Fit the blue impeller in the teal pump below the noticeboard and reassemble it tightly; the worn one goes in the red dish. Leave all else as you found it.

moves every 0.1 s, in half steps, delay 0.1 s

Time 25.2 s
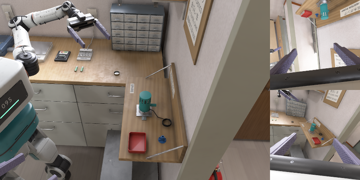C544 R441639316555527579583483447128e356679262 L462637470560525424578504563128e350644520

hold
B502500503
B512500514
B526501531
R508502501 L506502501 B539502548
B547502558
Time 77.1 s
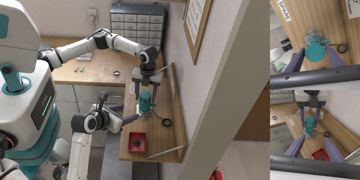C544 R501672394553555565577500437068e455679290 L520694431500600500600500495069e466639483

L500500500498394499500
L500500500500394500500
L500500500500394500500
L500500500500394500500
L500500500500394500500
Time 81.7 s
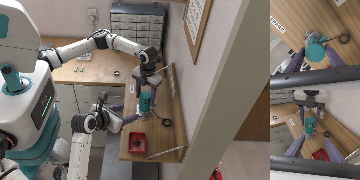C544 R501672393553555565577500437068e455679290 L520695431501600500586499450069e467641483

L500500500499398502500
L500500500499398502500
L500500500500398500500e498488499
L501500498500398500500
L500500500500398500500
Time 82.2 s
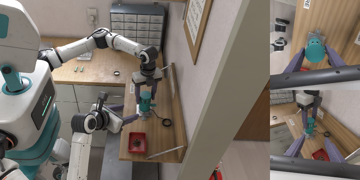C544 R501672394553555565577500437068e455679290 L520695431500600500585500552069e466639483

L500500500500398500500
L500500500500398500500
L500500500500398500500
L500500500500398500500
L500500500500404500460
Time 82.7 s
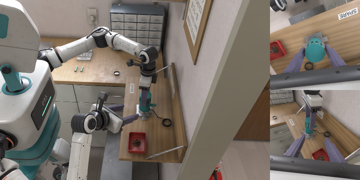C544 R501672394553555565577500437068e455679290 L520695431500600500505500600069e466638483

L500500500500440500460
L500500500500480500460
L500500500500498500460
L500500500500502500490
L500500500500502500490
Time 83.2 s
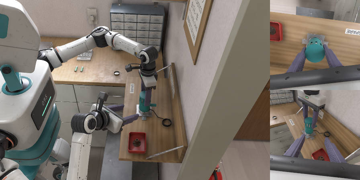C544 R501672394553555565577500437068e455679290 L520695431500600500478500598057e466637483

L500500500500500500490
hold
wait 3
L500500500500542500500e497494501
L500500500500586500500
L500500500500600500500
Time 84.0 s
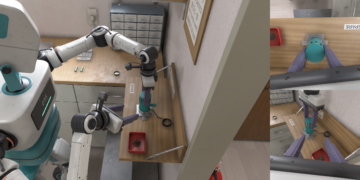C544 R501672393553555565577500437068e455679290 L520695431500600500500500600057e466637483

L500500500500600500500
L500500500500600500500
L500500500500600500500
L500500500500600500500
L500500500500600500500
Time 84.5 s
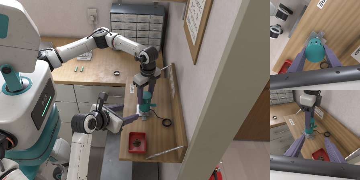C544 R501672394553555565577500437068e455679290 L520695431500600500582500557057e466639483

L500500500500600500500
L500500500500598500500
L500500500500598500500
L500500500498600499500
L500500500498600499500e499498502
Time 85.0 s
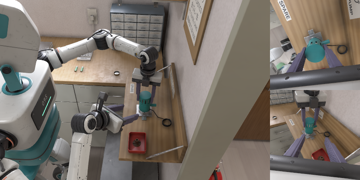C544 R501672394553555565577500437068e455679290 L520695431500600500594500467057e467641483

L500500500498600499500
L500500500498600499500
L500500500498596499500
L500500500498578499500
L500500500498556499500
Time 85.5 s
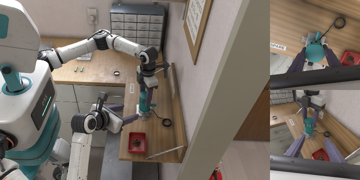C544 R501672393553555565577500437068e455679290 L520695431500600500526500403057e467642483

L500500500498548499500
L500500500498544499500
L496500498500532500500
hold
hold
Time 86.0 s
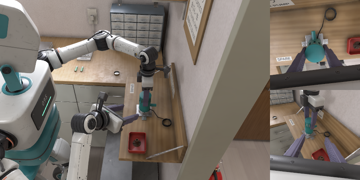C544 R501672394553555565577500437068e455679290 L520695431500600500499500400057e467642483

hold
L500500500500504500527
L500500500500502500500
L500500500500500500500
L500496500500498500500
L500482500
L500464500
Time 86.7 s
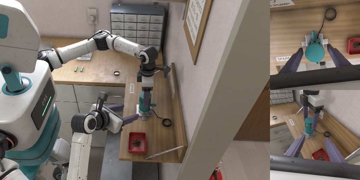C544 R501672394553555565577500437068e455679290 L520694431500600500500500400084e467642483

L496442500
L491426500498498499500e488450497
L477436502496492489500e472448527
L462456506494484480500
L452472508493482477500
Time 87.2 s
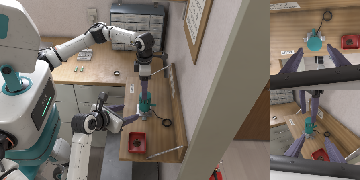C544 R501672393553555565577501437068e455679290 L516679432506600498504498400084e464633484

L447476508491480476500
L446476507491480476500
L445476509491482476500
L447476510491482476500
L449480509492482479500
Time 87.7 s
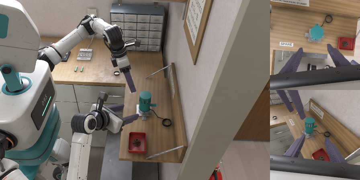C544 R501672394553555565577501437068e455679290 L500671435534594494522486404084e448631504

L469488505494488488500
L490496502
hold
hold
hold
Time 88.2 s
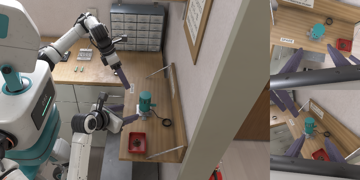C544 R501672393553555565577501437068e455679290 L496670435539592494527482405084e445631507

hold
hold
hold
hold
hold
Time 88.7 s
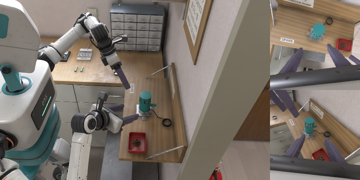C544 R501672394553555565577500437068e455679290 L496670435539592494527482405084e445631507

hold
hold
hold
hold
hold
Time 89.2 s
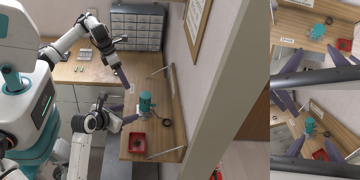C544 R501672394553555565577500437068e455679290 L496670435539592494527482405084e446631507

done
